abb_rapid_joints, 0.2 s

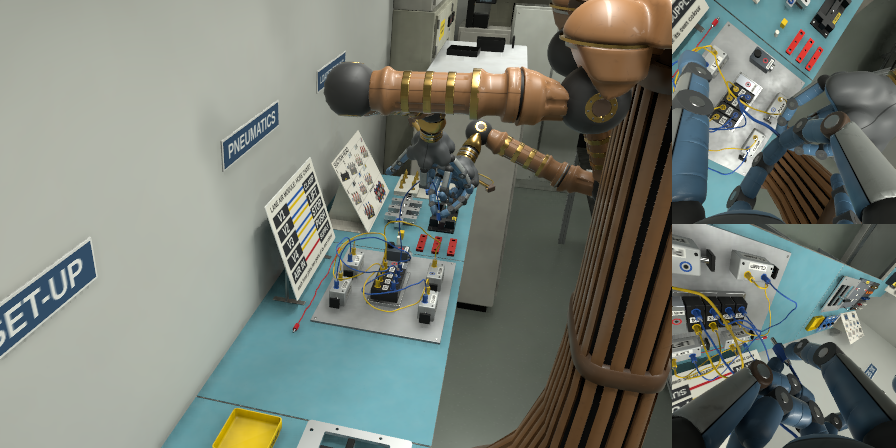R joints -23 -32 47 134 71 -95 -62, 371 -247 300, 27 69 -67, 34 58 74, 0, tips 0 32 135, 15 1 180, 0 -23 87, -13 -1 179. L joints 8 90 -109 120 -114 50 22, 410 -244 392, 0 -45 -89, -14 -88 45, 0, tips 0 7 163, 123 0 175, 1 -8 162, -115 0 177. Torso joints 655. Base. Camera 252 1447 1071, 22 -87 -44, -97 -26 2
T_ROB_R: MoveAbsJ [-23.1,-31.6,46.6,134.3,70.9,-95.0,-62.0], vmax, fine, tool0;
T_ROB_R: g_MoveTo 0.0;
T_ROB_R: Set_thumb [0.0,31.5,135.5];
T_ROB_R: Set_index [14.6,0.6,180.1];
T_ROB_R: Set_middle [0.0,-22.6,86.8];
T_ROB_R: Set_ring [-13.0,-0.8,179.4];
T_ROB_L: MoveAbsJ [7.8,89.7,-108.8,120.1,-113.7,49.9,22.4], vmax, fine, tool0;
T_ROB_L: g_MoveTo 0.0;
T_ROB_L: Set_thumb [0.0,6.7,162.6];
T_ROB_L: Set_index [122.9,0.0,174.8];
T_ROB_L: Set_middle [0.7,-8.3,162.4];
T_ROB_L: Set_ring [-115.3,0.2,177.0];
Set_torso [654.6];
Set_base [0.0,0.0,0.0];

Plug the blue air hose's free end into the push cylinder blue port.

T_ROB_R: Set_thumb [0.0,41.2,109.1];
T_ROB_R: Set_index [-1.4,-0.4,172.1];
T_ROB_R: Set_middle [0.0,-21.1,100.5];
T_ROB_R: Set_ring [4.0,0.2,169.4];
T_ROB_L: Set_thumb [0.0,-12.4,144.2];
T_ROB_L: Set_index [128.9,0.0,170.7];
T_ROB_L: Set_middle [0.3,20.4,133.1];
T_ROB_L: Set_ring [-115.0,0.2,177.2];
Set_base [-0.1,0.0,0.0];
